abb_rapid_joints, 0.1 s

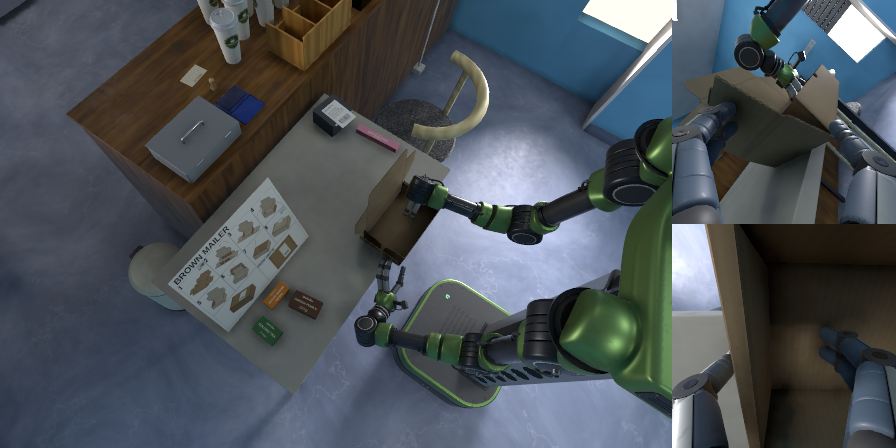R joints -17 6 93 -40 -105 -87, 485 -167 799, -1 1 -100, -8 100 1, 77, tips 0 -48 146, 12 46 147, -12 47 146. L joints 19 -4 74 63 -103 -82, 418 95 842, 32 -92 24, -47 -37 -80, 103, tips 0 60 146, 12 -60 147, -12 -59 147. Torso joints 634. Base. Camera 389 567 2170, 19 -34 -92, -82 -57 4
T_ROB_R: MoveAbsJ [-16.8,6.0,92.9,-39.7,-105.1,-86.9], vmax, fine, tool0;
T_ROB_R: g_MoveTo 77.0;
T_ROB_R: Set_thumb [0.0,-47.8,145.5];
T_ROB_R: Set_index [11.5,46.0,146.7];
T_ROB_R: Set_middle [-11.5,46.6,146.5];
T_ROB_L: MoveAbsJ [19.3,-4.1,73.7,63.4,-103.2,-81.7], vmax, fine, tool0;
T_ROB_L: g_MoveTo 102.7;
T_ROB_L: Set_thumb [0.0,60.2,145.9];
T_ROB_L: Set_index [11.5,-60.1,146.8];
T_ROB_L: Set_middle [-11.5,-59.2,146.7];
Set_torso [633.6];
Set_base [0.0,0.0,0.0];

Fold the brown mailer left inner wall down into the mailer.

T_ROB_R: MoveAbsJ [-17.9,6.6,89.8,-41.3,-104.8,-85.1], vmax, fine, tool0;
T_ROB_R: g_MoveTo 84.4;
T_ROB_R: Set_thumb [0.0,-48.1,145.5];
T_ROB_R: Set_index [11.5,45.9,147.6];
T_ROB_R: Set_middle [-11.5,60.0,147.4];
T_ROB_L: MoveAbsJ [16.4,-4.2,84.1,51.6,-103.0,-79.9], vmax, fine, tool0;
T_ROB_L: g_MoveTo 101.4;
T_ROB_L: Set_thumb [0.0,58.5,145.8];
T_ROB_L: Set_index [11.5,-58.8,146.7];
T_ROB_L: Set_middle [-11.5,-56.6,146.7];
Set_torso [632.6];
Set_base [0.0,0.1,0.0];
